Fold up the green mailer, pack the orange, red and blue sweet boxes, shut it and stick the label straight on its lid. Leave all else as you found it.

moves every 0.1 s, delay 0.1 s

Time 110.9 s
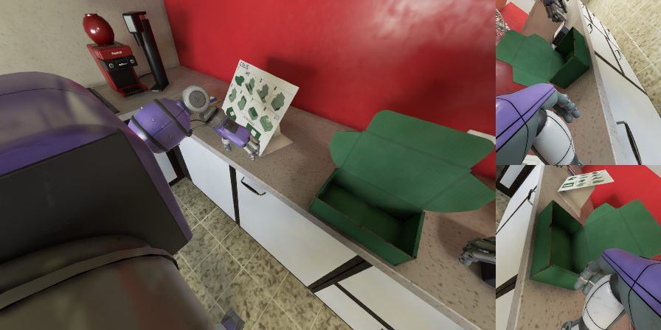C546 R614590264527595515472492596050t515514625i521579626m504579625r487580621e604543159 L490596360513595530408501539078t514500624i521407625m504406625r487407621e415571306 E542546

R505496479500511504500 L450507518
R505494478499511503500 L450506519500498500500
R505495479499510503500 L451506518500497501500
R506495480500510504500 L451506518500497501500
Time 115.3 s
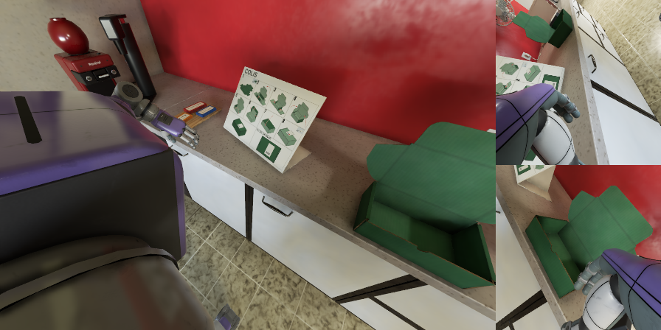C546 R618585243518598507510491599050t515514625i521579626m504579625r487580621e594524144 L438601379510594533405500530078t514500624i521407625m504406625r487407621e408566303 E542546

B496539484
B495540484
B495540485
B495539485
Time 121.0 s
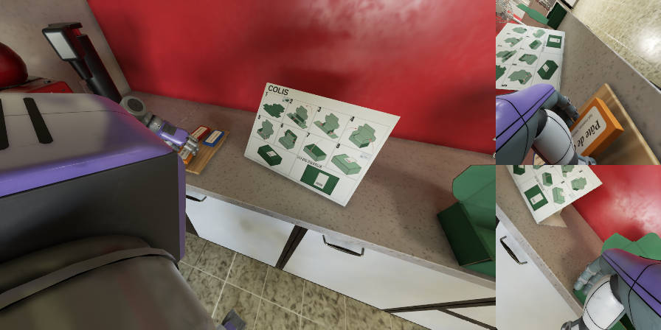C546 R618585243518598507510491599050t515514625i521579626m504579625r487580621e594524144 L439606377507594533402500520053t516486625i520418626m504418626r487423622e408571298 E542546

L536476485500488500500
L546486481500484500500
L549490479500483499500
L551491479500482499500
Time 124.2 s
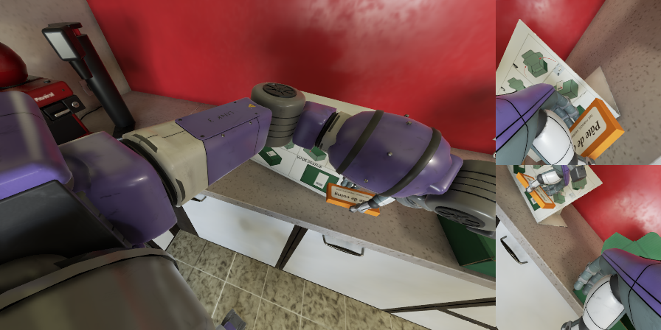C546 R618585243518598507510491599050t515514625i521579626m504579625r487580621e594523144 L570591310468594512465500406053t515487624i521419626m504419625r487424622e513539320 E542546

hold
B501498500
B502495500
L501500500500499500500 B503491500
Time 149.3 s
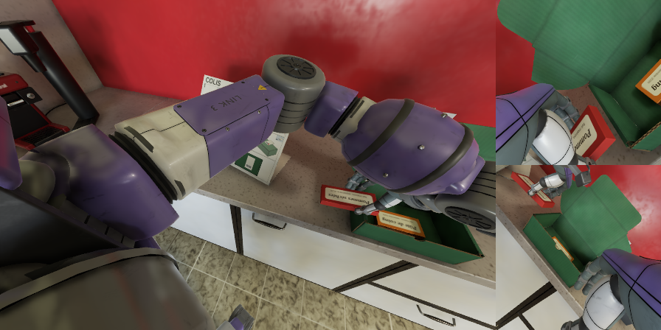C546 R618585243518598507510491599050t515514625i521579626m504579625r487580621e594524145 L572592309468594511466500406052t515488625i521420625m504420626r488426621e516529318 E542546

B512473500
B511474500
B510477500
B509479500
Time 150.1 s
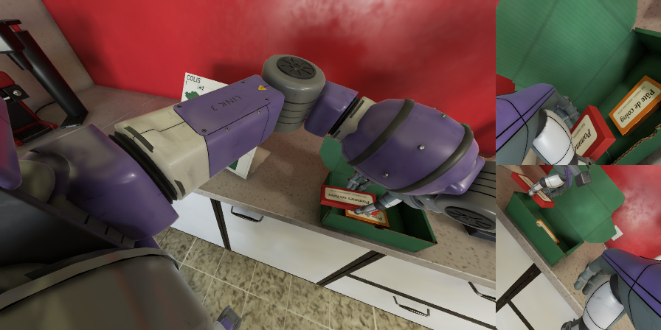C546 R618585243518598507510491599050t515514625i521579626m504579625r487580621e594524144 L573591309468594511466500406052t515488625i521420625m504420626r488426621e516529318 E542546

B503492501
B502495500
hold
hold
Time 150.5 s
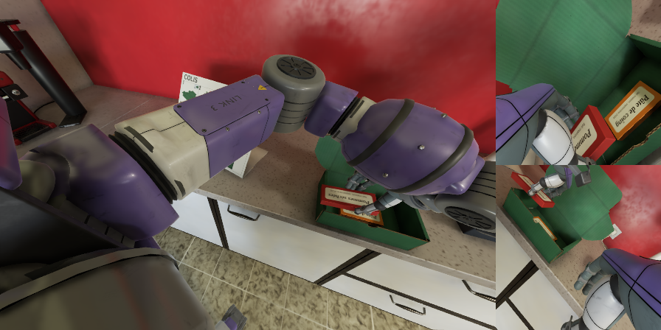C546 R618585243518598507510491599050t515514625i521579626m504579625r487580621e594524145 L573591309468594511466500406052t515488625i521420625m504420626r488426621e516529318 E542546

hold
L510502502t501482498i499510499m500508497
L524504504
L537506505e520511479
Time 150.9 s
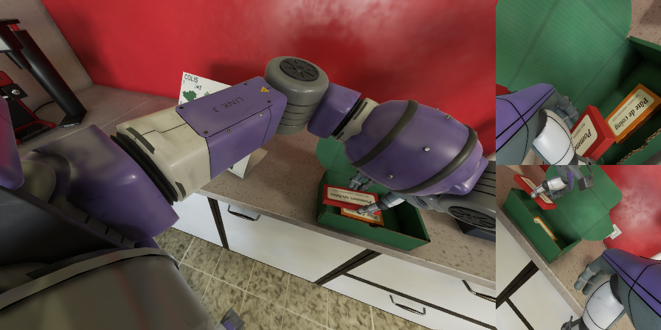C546 R618585243518598507510491599050t515514625i521579626m504579625r487580621e594524144 L577592310467594511466500406052t516488625i521420625m504421625r488426621e519530315 E542546

L544509507e524522472
L540518507e521531470
L530528505e516533471
L516535502e509531478
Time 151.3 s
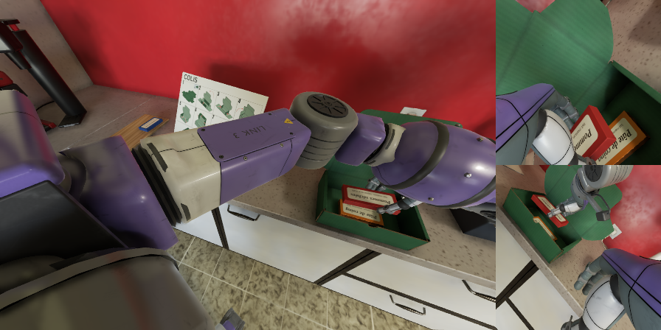C546 R618585243518598507510491599050t515514625i521579626m504579625r487580621e594523144 L593600313467594511467499406052t516488625i520420625m504421625r488426621e528541302 E542546

L505538500e502529486
L501532500e498523491
L500522500
L500512500
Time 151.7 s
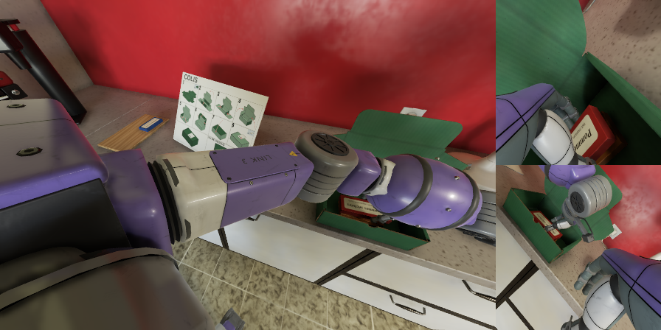C546 R618585243518598507510491599050t515514625i521579626m504579625r487580621e594524144 L595612313467594511467499406052t516488625i520420625m504421625r488426621e529550298 E542546

hold
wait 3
L500500500t500486498i500507499m500506499
L500498500t500495500i500502500m500502500
L500489500t500501500i500499500m500499500
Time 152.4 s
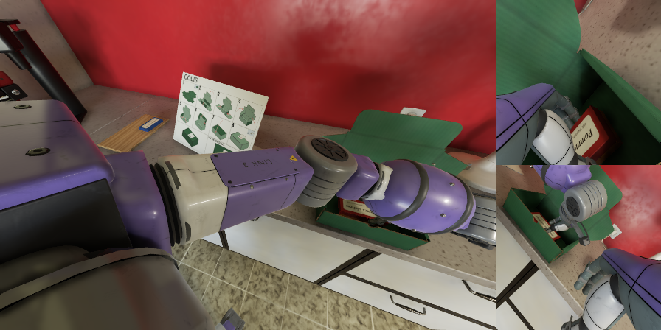C546 R618585243518598507510491599050t515514625i521579626m504579625r487580621e594524144 L595614313467594512466500406053t516488625i521420625m504421625r488426621e529551297 E542546

L500479500t500501500i500499500m500499500r500498500
L500467500t500501500i500498500m500498500r500497500
L497459501500501500500t500502500i500498500m500498500r500497500
L483461504500503500500t500505500i500494500m500494500r500493500e485480529
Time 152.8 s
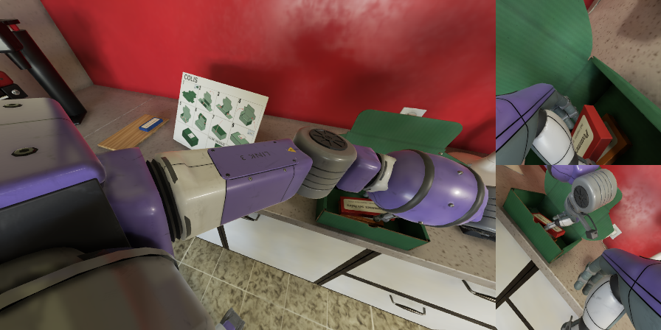C546 R618585243518598507510491599050t515514625i521579626m504579625r487580621e594524144 L595606313468594511466500406057t516490625i521418625m504419625r488424621e529547300 E542546

L468472506500504500500t500509500i500490500m500490500r500485500e473485539
L457485509500505500500t499506500i500492500e465491542
L450494510499507501500r500492500e460488542
L447498511499507501500e457482539
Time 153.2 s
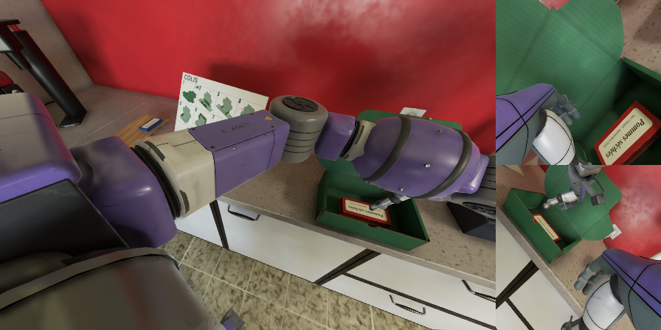C546 R618585243518598507510491599050t515514625i521579626m504579625r487580621e594524144 L580592316470594514459501409074t515498625i521408626m504409625r488409622e514539320 E542546

L447498511500507501500e457473533
L447499510500507501500e456473527
L447499510499508502500e452483524
L447499512499509502500e447491522
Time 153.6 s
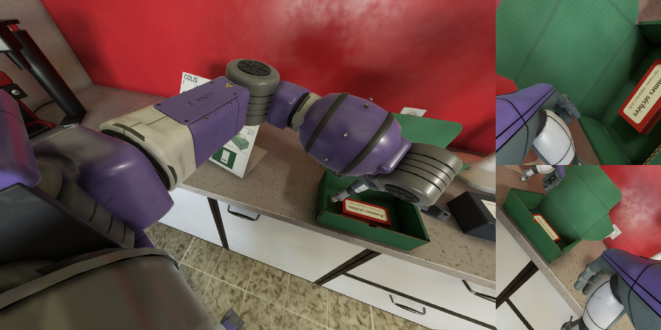C546 R618585243518598507510491599050t515514625i521579626m504579625r487580621e594524145 L558591321472594519449502414075t515498625i521408626m504408625r488408622e494530332 E542546

L449501512499511501500e443495518
L450501513499514501500e436495514
L454502513499516501500
L458503513500518501500
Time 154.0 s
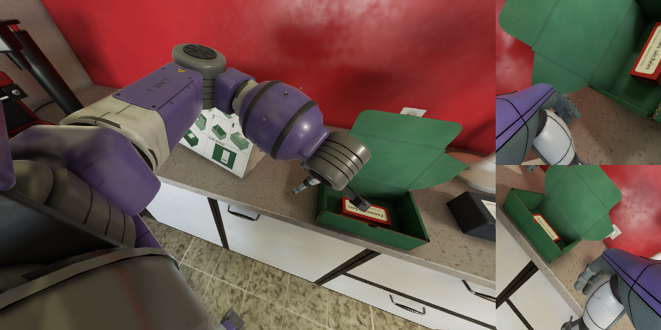C546 R618585243518598507510491599050t515514625i521579626m504579625r487580621e594524144 L538591325474594522436501423075t515498625i521408626m504408625r488408622e474528338 E542546

L461503513500518500500
L463503512499518500500
L462503512499518500500
L462503513500518500500
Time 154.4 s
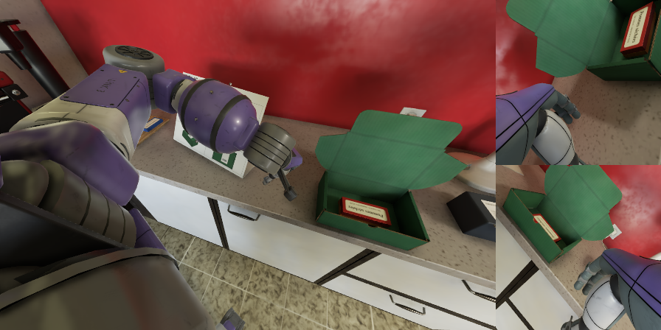C546 R618586243518598507510491599050t515514625i521579626m504579625r487580621e594524144 L521593331481594528417500444075t515498625i521408626m504408625r488408622e444529336 E542546

L463503512500518500500
L463503512500519500500
L463503512500518500500
L463503513500518500500
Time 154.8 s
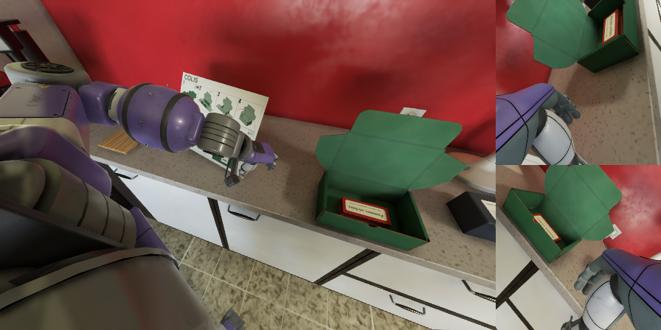C546 R618585243518598507510491599050t515514625i521579626m504579625r487580621e594524144 L503594337491594533404500472075t515498625i521408626m504408625r488408622e408533316 E542546

L463503513500518501500
L462503514500518501500e472504462
L463503514500518500500e480503468
L463503514500519500500
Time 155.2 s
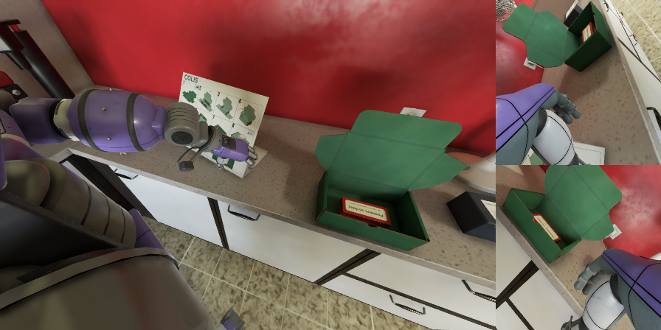C546 R618585243518598507510491599050t515514625i521579626m504579625r487580621e594524145 L489595342498594534400499495075t515498625i521408626m504408625r488408622e398534303 E542546

L463502513500519500500
L465502512500518500500
L467502512500517500500
L473502510500514500500
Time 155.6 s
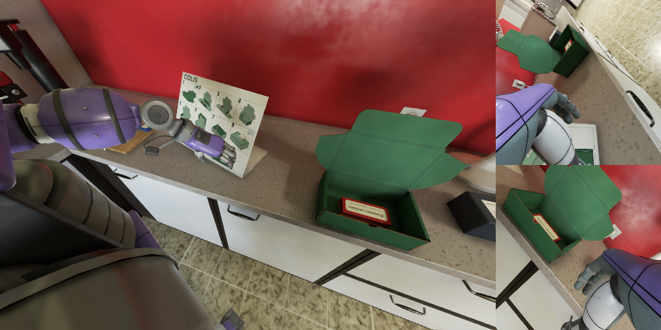C546 R618585243518598507510491599050t515514625i521579626m504579625r487580621e594523144 L472596348509594533403500525075t515498625i521408626m504408625r488408622e392534292 E542546

L481502507500511500500e500508499
L491501503e501505501
L497500501
hold
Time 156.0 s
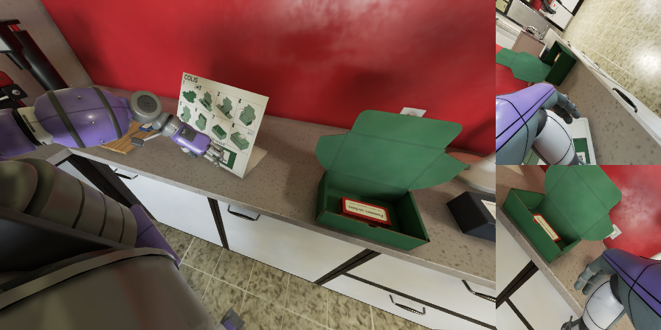C546 R619585243518598507510491599050t515514625i521579626m504579625r487580621e594524144 L465597351514594532407501537075t515498625i521408626m504408625r488408622e392537292 E542546

hold
hold
B499501500
B498504500
B497508500
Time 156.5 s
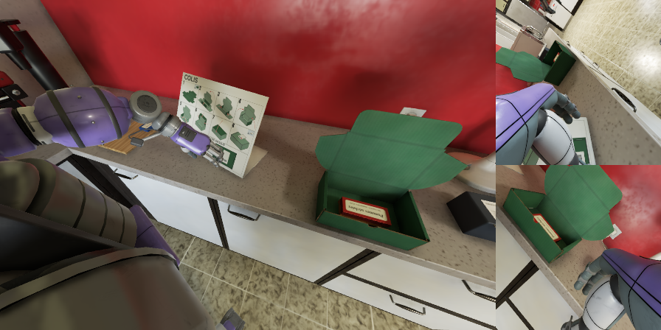C546 R618586243518598507510491599050t515514625i521579626m504579625r487580621e593524145 L465597350513594532407500537075t515498625i521408626m504408625r488408622e392536292 E542546

B496511500
B495514500
B493517500
B492520500
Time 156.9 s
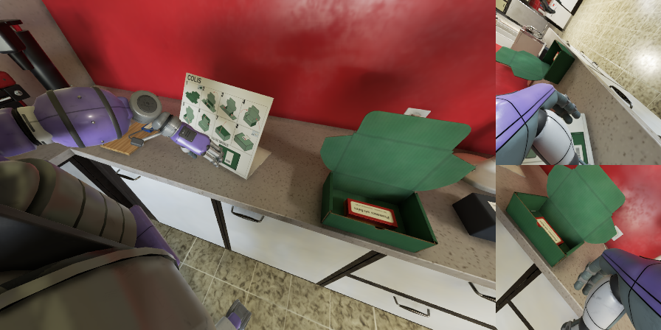C546 R618586243518598507510491599050t515514625i521579626m504579625r487580621e593524145 L465597350513594532407500537075t515498625i521408626m504408625r488408622e391536292 E542546

B491522500
B490524500
B489527500
B489529500
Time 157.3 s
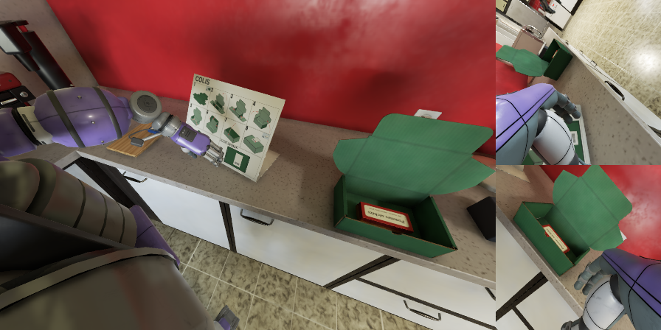C546 R618586243518598507510491599050t515514625i521579626m504579625r487580621e594524145 L465597350513594532407500537075t515498625i521408626m504408625r488408622e392536292 E542546

B488531500
B486534499
B486535499
B485536500
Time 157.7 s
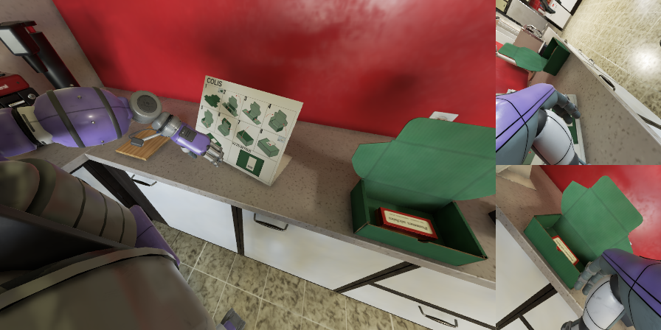C546 R618586243518598507510491599050t515514625i521579626m504579625r487580621e594524144 L465597350513594532407500537075t515498625i521408626m504408625r488408622e392536292 E542546

B485537500
B484539500
B485539500
B484539500
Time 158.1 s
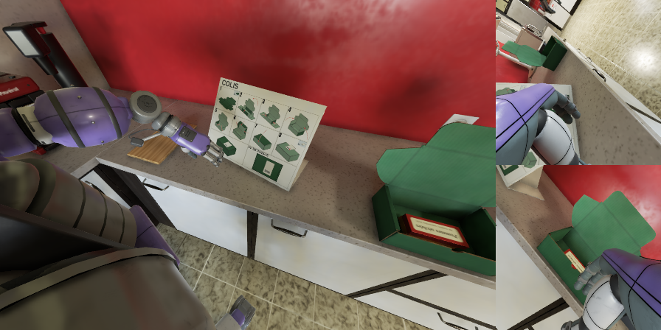C546 R618586243518598507510491599050t515514625i521579626m504579625r487580621e592524145 L465597350513594532407500537075t515498625i521408626m504408625r488408622e390536293 E542546

B484538500
B484539500
B485539500
B485538500
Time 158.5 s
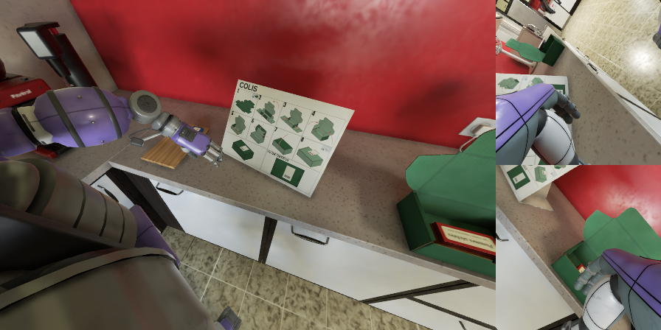C546 R618586243518598507510491599050t515514625i521579626m504579625r487580621e592524146 L465596350513594532407500537075t515498625i521408626m504408625r488408622e390536293 E542546

B485538500
B486536500
B486534500
B486534499
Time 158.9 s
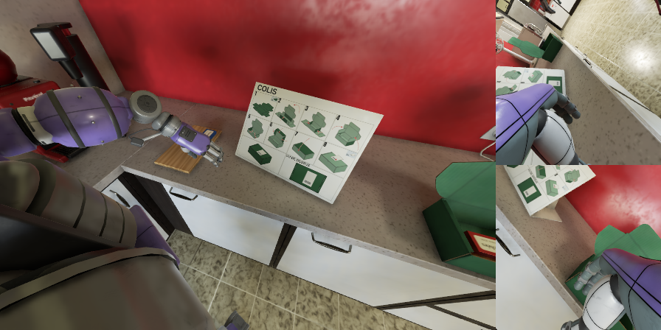C546 R619585243518598507510491599050t515514625i521579626m504579625r487580621e592524145 L465597350513594532407500537075t515498625i521408626m504408625r488408622e390536293 E542546

B487532499
B488530500
B489527500
B490525500
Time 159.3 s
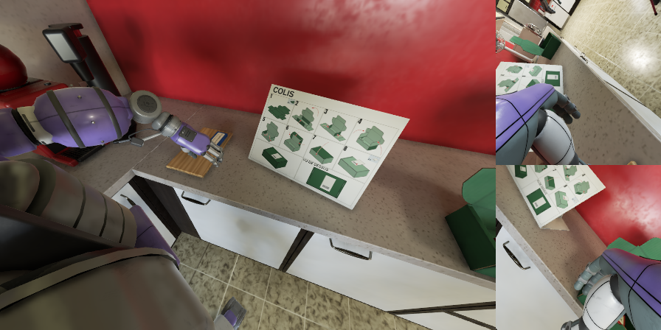C546 R619585243518598507510491599050t515514625i521579626m504579625r487580621e593524145 L465597350513594532407500537075t515498625i521408626m504408625r488408622e391536292 E542546

B491523500
B492520500
B493517500
B494514500
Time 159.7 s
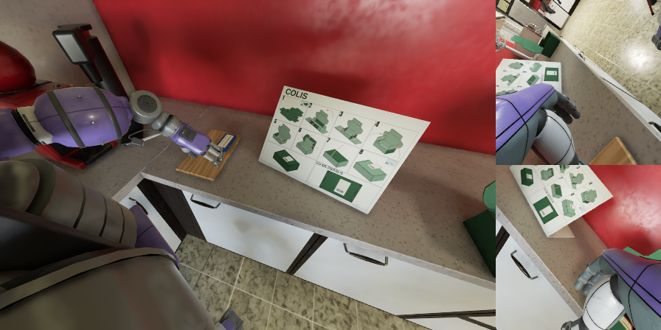C546 R619585243518598507510491599050t515514625i521579626m504579625r487580621e594524145 L465597350513594532407500537075t515498625i521408626m504408625r488408622e392536292 E542546

B496511500
B497508500
B498505500
hold
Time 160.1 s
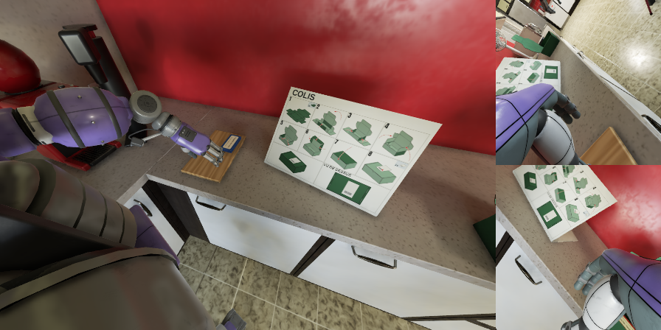C546 R619585243518598507510491599050t515514625i521579626m504579625r487580621e594524144 L465597350513594532407500537075t515498625i521408626m504408625r488408622e392536292 E542546

hold
hold
hold
hold
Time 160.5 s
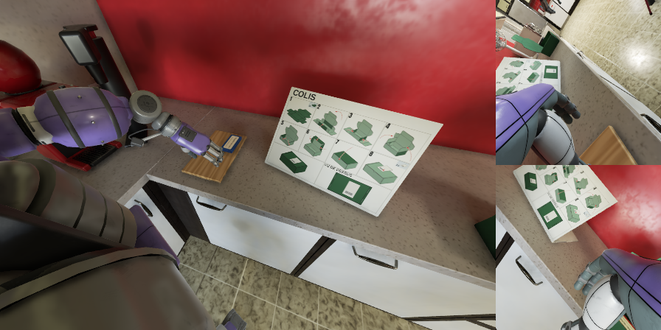C546 R618586243518598507510491599050t515514625i521579626m504579625r487580621e594524145 L465597350513594532407500537075t515498625i521408626m504408625r488408622e392536292 E542546

L503501508
L507502518
L511504529
L514505537
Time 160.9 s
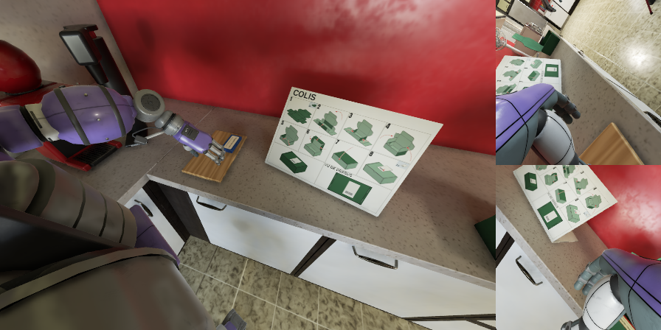C546 R618585243518598507510491599050t515514625i521579626m504579625r487580621e594524145 L467597356513594532407500537075t515498625i521408626m504408625r488408622e396536299 E542546

L515505542
L516505544
L516507543
L515509541
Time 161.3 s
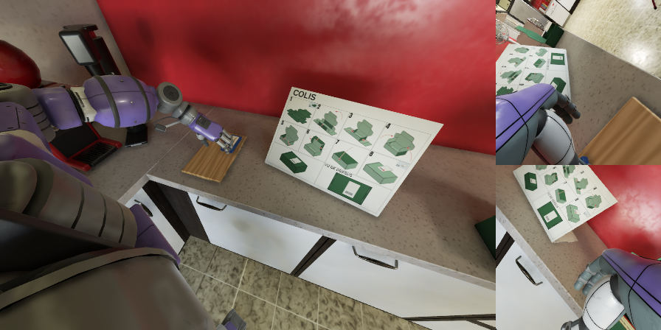C546 R618585243518598507510491599050t515514625i521579626m504579625r487580621e594524144 L474600374513594531407501537075t515498625i521408626m504408625r488408622e408533315 E542546

L514510539
L513511534
L510510527
L508508521
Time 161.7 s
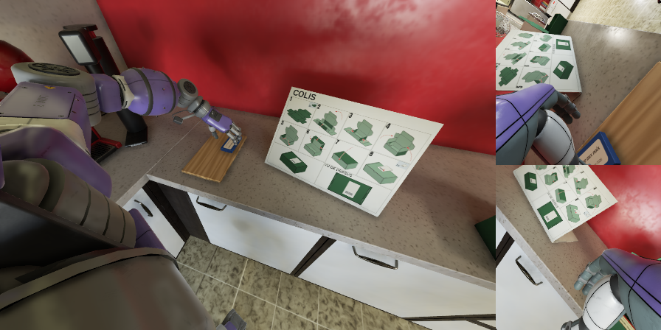C546 R618585243518598507510491599050t515514625i521579626m504579625r487580621e594524144 L479603388513594531407501537075t515498625i521408626m504408625r488408622e420532325 E542546

L504505511
hold
hold
hold
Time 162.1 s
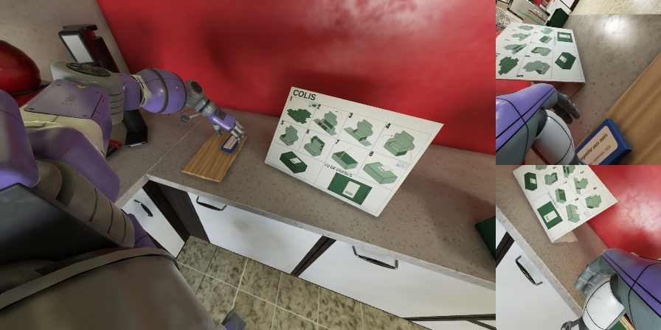C546 R618585243518598507510491599050t515514625i521579626m504579625r487580621e594524144 L481606394513594531407500537075t515498625i521408626m504408625r488408622e426533329 E542546

L498507500
L497514500
L498518500
L499519500e504512501
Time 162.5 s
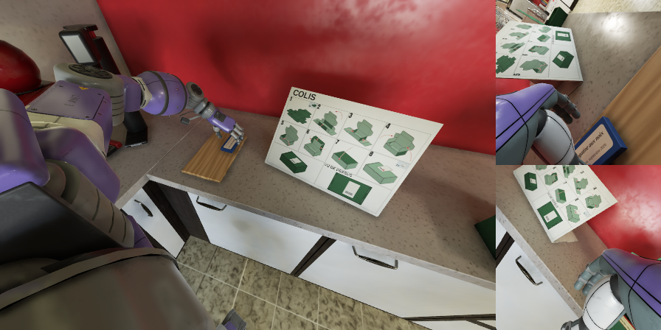C546 R618585243518598507510491599050t515514625i521579626m504579625r487580621e594524145 L481609394513594532407500537075t515498625i521408626m504408625r488408622e427534329 E542546

L500518500e503513500
L499515500e503511500
L500508500
hold
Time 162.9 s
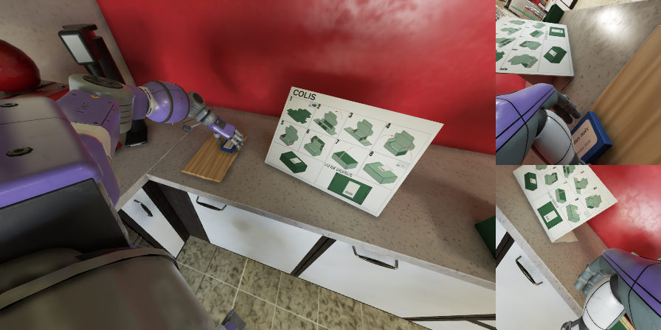C546 R618585243518598507510491599050t515514625i521579626m504579625r487580621e594524144 L480617394513594532407500537075t515498625i521408626m504408625r488408622e429540330 E542546

hold
hold
Lt500499500i500502500m500503501r500503500
Lt500493500i500507500m500509501r500508500
Lt500489500i500511500m500512500r500512500
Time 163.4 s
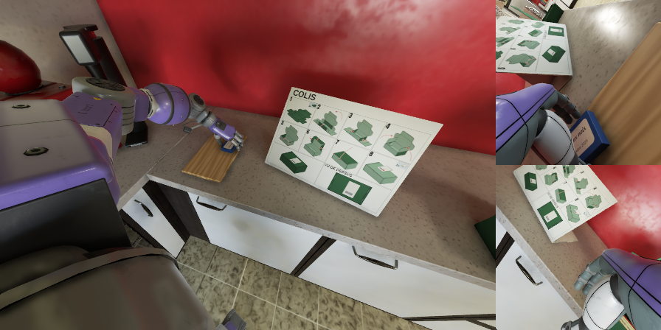C546 R619586243518598507510491599050t515514625i521579626m504579625r487580621e594524145 L480617394513594532407500537074t515498625i521408626m504409625r488409622e429540330 E542546

Lt500490500i500511500m500512500r500512500
Lt500490500i500499500m500505500r500505500
Lt500503500m500505500r500505500
Lt501497500i500503500m500502499r500501500
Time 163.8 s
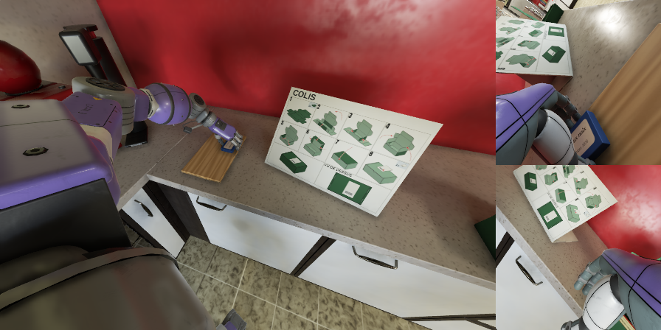C546 R618586243518598507510491599050t515514625i521579626m504579625r487580621e594524145 L481617394513594532407500537056t515489625i521414626m504421626r488422622e429540330 E542546

Lt501490499i500508500m500504499
Lt502482498i500511500m500504499
Lt501484498r500499500
L499499501t501485498i500513499m501511498r500502500
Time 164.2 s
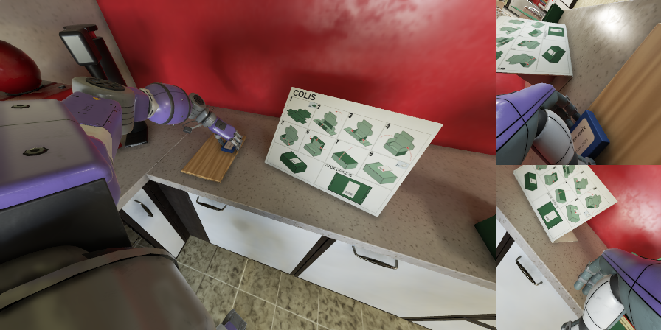C546 R618586243518598507510491599050t515514625i521579626m504579625r487580621e594524145 L481617394513594532407500537052t515485624i521415626m503420626r488423622e429540330 E542546

L499491501t500486498m501515497r500503500
L499479500i500509499
L502467495500498500500i500506499m501512497
L506462489500496500500t499483497
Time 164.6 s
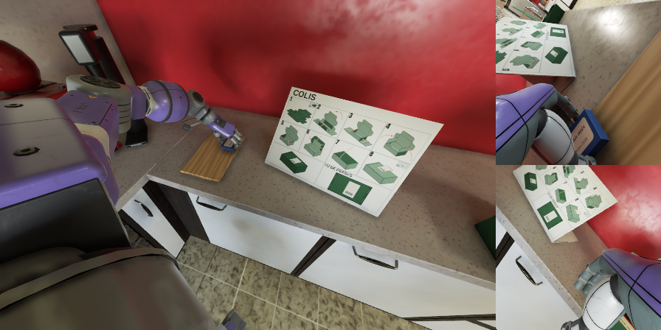C546 R619586243518598507510491599050t515514625i521579626m504579625r487580621e594524144 L480611394513594532407500537050t516486625i521420625m504422626r488426622e425537328 E542546

L513469476500491500500
L519479464500487500500
L523485457500485500500
L525488455499484499500
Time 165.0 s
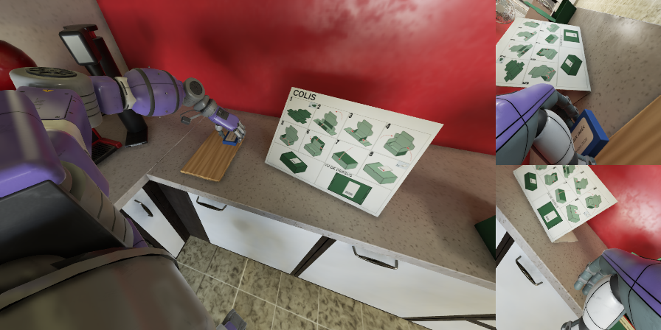C546 R619586243518598507510491599050t515514625i521579626m504579625r487580621e594524145 L486599382507594534402499522050t516486624i521420625m504421626r488426622e413532320 E542546

L528489454499483499500
L529491456499484500500
L532492457499484500500
L534493460500484499500
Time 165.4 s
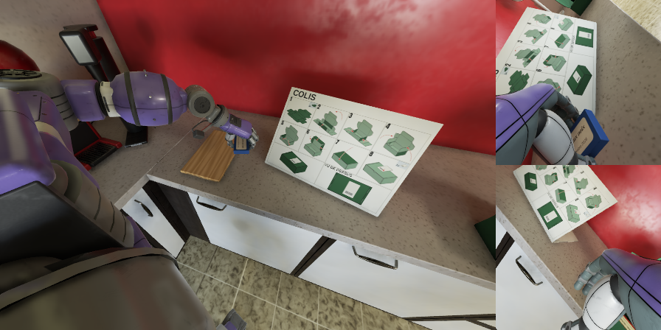C546 R619586243518598507510491599050t515514625i521579626m504579625r487580621e594524145 L497595365500594534400499501050t516486624i521420625m504421626r488426622e410532317 E542546

L537494463500484499500t498483497i500505500
L539496464500484499500e535498526
L541497467500484499500e547497530
L542497470500485500500e555501530
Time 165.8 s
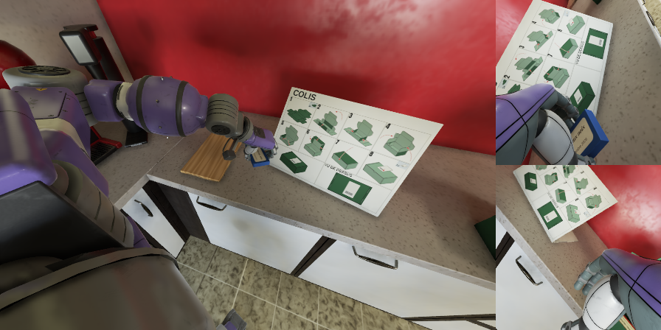C546 R618585243518598507510491599050t515514625i521579626m504579625r487580621e594524144 L514592346491594533403500474050t515486624i521420625m504421626r488426622e424531328 E542546

L542499470499486500500e564504526
L543499469500486500500e571504522
L544499469500486500500e577504515
L544500469500485500500e577505508
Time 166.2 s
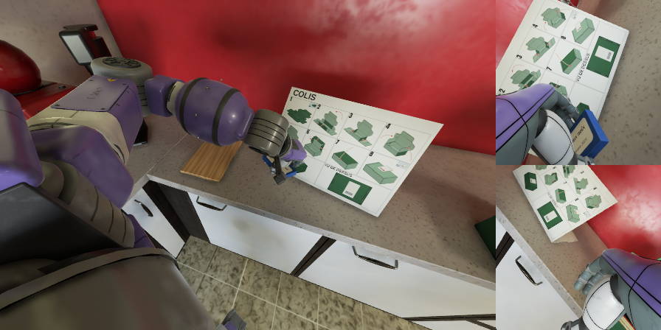C546 R619585243518598507510491599050t515514625i521579626m504579625r487580621e594524144 L530592335485594531410500456050t515486624i521420625m504421626r488426622e445533336 E542546

L543499470500485500500e576505500
L542499470500486500500e573505492
L541499471500487500500e567506486
L539498473501488500500e560505481
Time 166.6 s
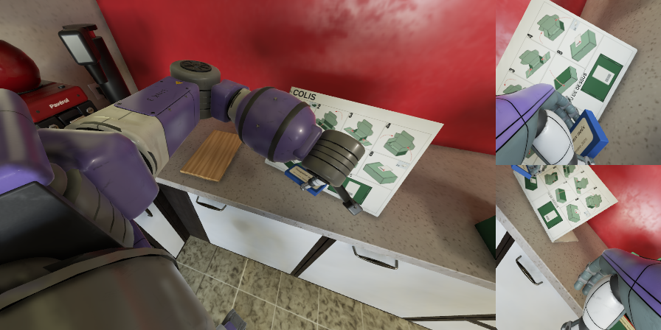C546 R618585243518598507510491599050t515514625i521579626m504579625r487580621e594524144 L551591320478594526424500435050t515486624i521420625m504421626r488426622e485535335 E542546

L532500477500490500500e548505481
L523499484500493499500
L511500492
L503499498501499500500
